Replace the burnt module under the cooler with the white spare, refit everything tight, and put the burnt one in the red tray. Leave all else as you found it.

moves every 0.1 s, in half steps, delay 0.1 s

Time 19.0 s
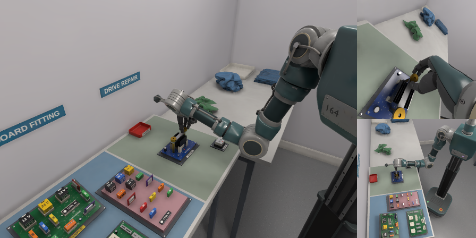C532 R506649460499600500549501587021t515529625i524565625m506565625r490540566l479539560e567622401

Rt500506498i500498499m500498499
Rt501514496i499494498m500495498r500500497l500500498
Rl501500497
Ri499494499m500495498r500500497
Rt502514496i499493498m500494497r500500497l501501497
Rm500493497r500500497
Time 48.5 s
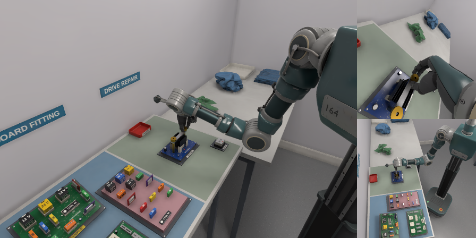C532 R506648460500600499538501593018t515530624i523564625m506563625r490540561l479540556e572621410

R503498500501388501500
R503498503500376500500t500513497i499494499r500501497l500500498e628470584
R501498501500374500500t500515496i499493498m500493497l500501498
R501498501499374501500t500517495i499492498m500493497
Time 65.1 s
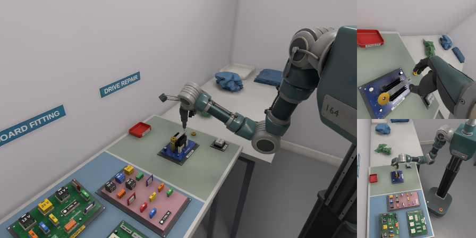C532 R505641457500600500505500600038t515520624i523573625m506573626r490540566l479539559e580623408

R452512421500530500500
R464522438500522500500
R479528459500514500500
R492526477500508500500
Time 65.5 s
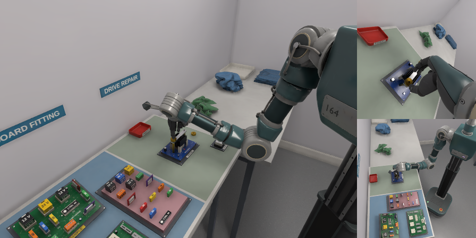C532 R495644442500600501524499597038t515520624i523573625m506573626r490540566l479539559e567622398

R500524492499506501500
R501524499
R503518500500502500500
R503508500
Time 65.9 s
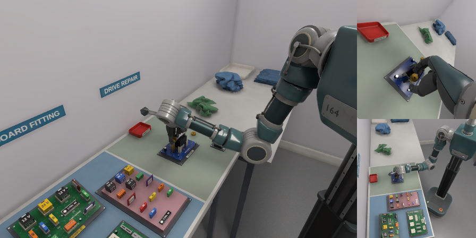C532 R494649440500600500528500596038t515520624i523573625m506573625r490540566l479539559e566622395

hold
R503502497
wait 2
R504500499497500500500t500503500i500497500m500497500
R503498500t500505500i500496500m500496500
Rt500505500i500496500m500495500
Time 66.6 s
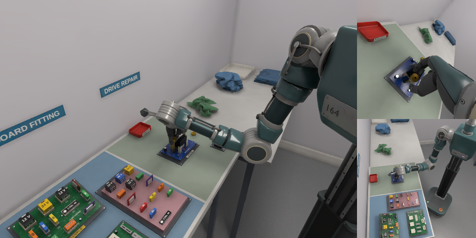C532 R494649440500600501528499596037t515521624i523572625m506573625r490540566l479539559e566622395

R501498499499500501500t500504500i500495500m500496500
Rt500504500i500496500m500496500
Rt500504500i500495500m500496500
Rt500504500i500495500m500496500
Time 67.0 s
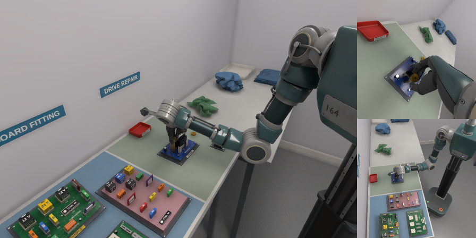C532 R494649440500600499528501596025t515526624i523566625m506567625r490540566l479539559e566622395

Rt500502500i500495500m500496500
Rt500499500i500501500m500496500
Rt500502499i500498499m499500500
Rt500511497i499494498m500498498r500500499l500500499
Rt501517495i499491497m500495497r500500497l500500497
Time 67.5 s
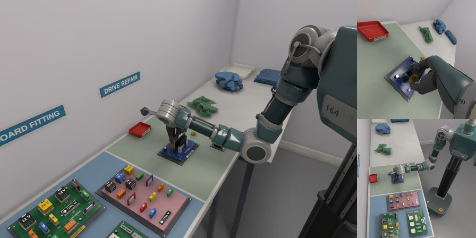C532 R494649440500600499528501596021t515527625i524564626m506563625r490540566l479539559e566622395

Rm500494498l501500497
R504498499500498500500i499491498r500500497
R504498499500492500500r500500497l501501498
R504498499500482500500l501501498
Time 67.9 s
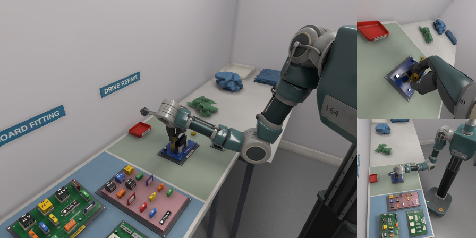C532 R494649440500600499528501596018t515530624i524563625m506562625r490540562l479539557e566622395

R503498500500466500500r500500497l500500498
R503498500500446500500l500500498e552508536
R503498500500418503500t501516496i498491497m500494498r500501497l500500498e582506571
R501498501499394501500t501518494i498490496m500493497l500501498
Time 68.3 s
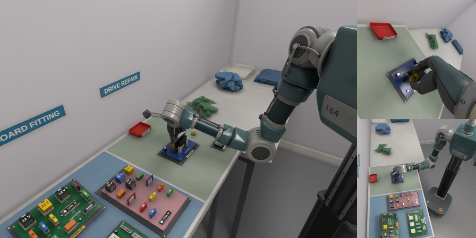C532 R494649440501600499505501600018t516529624i524563626m506562625r490540559l479540554e573623399

R503498503499382501500t501520493i498489496e604482611
R501498501499380501500t501521493m500493497r499501499l500501499
R503498500500378503500l500501499
R501496501500378503500r500501499
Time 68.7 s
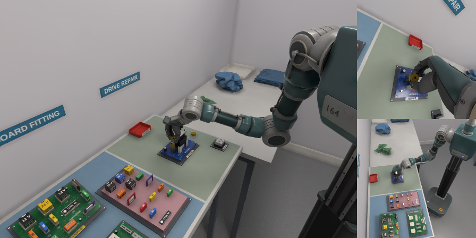C532 R494650440501600499434501575017t516530624i524563625m506561624r490541557l479541552e592620419

R501496501499380501500
R501498501499384501500
R501498501499390501500
R501496501499396501500e461402597
